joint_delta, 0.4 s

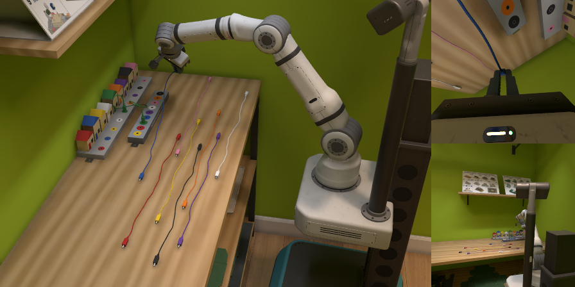R joints 8 33 73 -35 69 -61, 683 -211 138, 5 -55 -83, 89 -35 28, 10. Torso joints 356. Base. Camera 44 1519 1080, 23 -79 -57, -96 -27 -1

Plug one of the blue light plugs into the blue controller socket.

R496430532736438711490 B500500500
